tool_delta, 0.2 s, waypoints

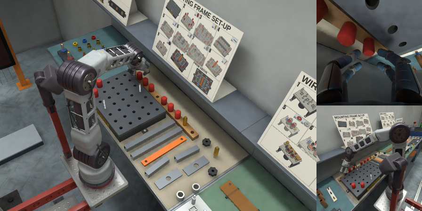R -96 1084 1270, 8 85 53, -99 0 16, 38, tips 19 -27 146, 18 27 147, -18 27 146, -18 -27 146. Base. Camera 1161, 0 73 68, 100 0 0

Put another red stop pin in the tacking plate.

R504500507501500500500t500499500i500500500m500500500r500500500 B500500500
